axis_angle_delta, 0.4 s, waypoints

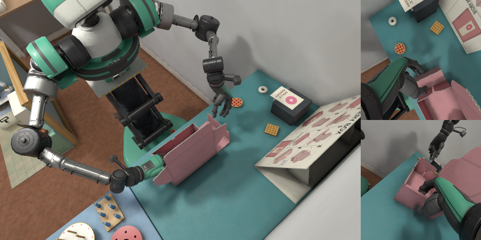R 504 -101 786, -1 30 -95, 1 95 30, 31, tips 15 24 124, 23 70 125, 6 70 126, -10 40 65, -21 39 60. L 517 205 867, 22 -61 -76, -1 -78 63, 40, tips 15 -20 124, 24 -74 125, 6 -74 125, -10 -41 66, -21 -39 60. Camera 921 -144 1633, -53 23 -82, 60 78 -17

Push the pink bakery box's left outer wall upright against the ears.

right position: -0.1 -0.1 -1.4; rotation: -0.05 0.99 0.10 2.1; gripper: 3.0; thumb: 0.0 0.2 0.0; index: 0.0 0.1 0.0; ring: -0.1 0.0 1.0; little: 0.0 0.0 -0.1
left position: 0.1 3.0 -1.3; rotation: -0.98 0.13 -0.16 9.4; thumb: 0.0 0.1 0.0; index: 0.0 -0.1 0.0; ring: 0.0 0.0 -0.1; little: 0.0 0.0 0.0
